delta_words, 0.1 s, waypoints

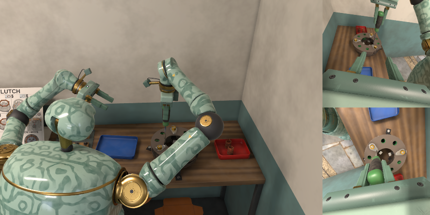R 31 719 1045, -3 100 2, 4 -1 100, 29. L -216 706 1101, 88 42 -23, -26 0 -97, 52. Base. Camera 991, 1 55 84, 100 -2 0

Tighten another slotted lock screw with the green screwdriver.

R down 4 away 3 tipnear 1 close 29 L right 0 tipaway 0 B500500500
